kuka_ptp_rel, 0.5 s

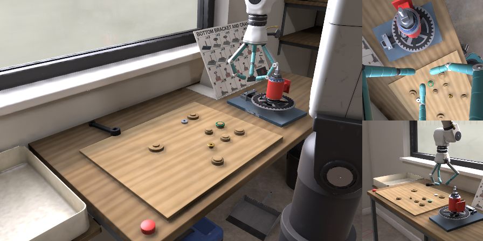R joints 6 117 -62 105 -63 34 64, 234 -589 142, 0 0 -100, -15 99 0, 39, tips 0 -26 167, 23 13 167, -23 13 168. Torso joints 501. Base. Camera 72 459 532, 33 -82 -46, -93 -38 0

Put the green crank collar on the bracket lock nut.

PTP_REL {A1 -3.14, A2 -5.32, A3 7.26, A4 0.46, A5 -10.73, A6 2.43, A7 -8.25}
GRIP(39.6)
